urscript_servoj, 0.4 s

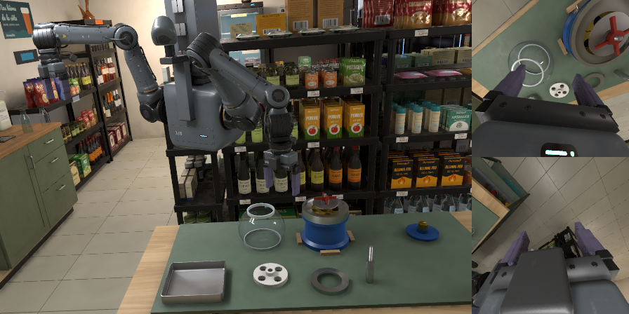R joints 167 -2 145 81 85 81 -129, 429 -345 509, 0 0 -100, 0 -100 0, 94. L joints 142 -7 110 130 45 31 132, 272 499 211, 0 0 -100, 19 98 0, 94. Torso joints 756. Base. Camera 1256 967 716, -79 -51 -34, -52 85 -7
servoj([2.9142, -0.0382, 2.5333, 1.4184, 1.4775, 1.4087, -2.2561]) # right
rq_move(0) # right
servoj([2.4810, -0.1208, 1.9213, 2.2737, 0.7876, 0.5455, 2.3027]) # left
rq_move(0) # left
set_torso([0.756])
set_base([0.000, 0.000, 0.0000])

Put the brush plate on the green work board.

servoj([2.9160, -0.0334, 2.5402, 1.4156, 1.4764, 1.4156, -2.2512]) # right
servoj([2.5268, 0.0653, 1.7513, 2.1113, 0.7807, 0.6647, 2.1458]) # left
set_base([0.000, 0.000, -0.0001])
